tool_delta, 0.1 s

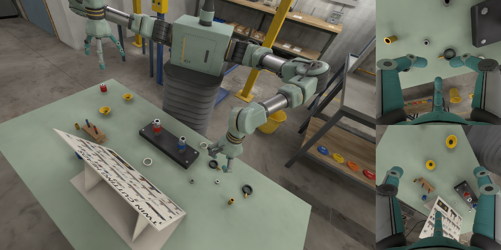R -310 375 733, 0 100 0, 96 0 -29, 142, tips 0 -82 147, 71 41 147, -71 41 147. L 219 588 392, -1 100 1, -90 -1 44, 48, tips 0 32 132, 27 -16 132, -28 -16 133. Base. Camera 685, 10 71 70, 99 -13 0

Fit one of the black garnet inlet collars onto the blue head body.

R500500500500500500500 L503441516501501477500i500499500m500500500 B500500500
